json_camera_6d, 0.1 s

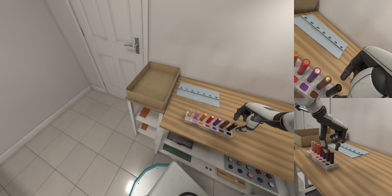R 494 137 543, 1 64 77, 33 -73 60, 25, tips 21 33 177, 22 99 178, 9 61 101, -14 57 90, -31 56 81. Base. Camera 611, 0 -66 -75
{"arm": {"position": [0.494, 0.137, 0.543], "rotation": [-0.943, -0.249, 0.221, 0.333, -0.728, 0.600], "gripper": 0.025, "thumb": [0.021, 0.033, 0.177], "index": [0.022, 0.099, 0.178], "middle": [0.009, 0.061, 0.101], "ring": [-0.014, 0.057, 0.090], "little": [-0.031, 0.056, 0.081]}, "base": [0.000, 0.000, 0.000]}

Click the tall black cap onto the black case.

{"arm": {"position": [0.491, 0.113, 0.513], "rotation": [-0.943, -0.250, 0.221, 0.333, -0.727, 0.601], "gripper": 0.044, "thumb": [0.021, 0.020, 0.177], "index": [0.021, 0.112, 0.178], "middle": [0.009, 0.061, 0.104], "ring": [-0.014, 0.057, 0.092], "little": [-0.031, 0.056, 0.083]}, "base": [0.000, 0.000, 0.000]}
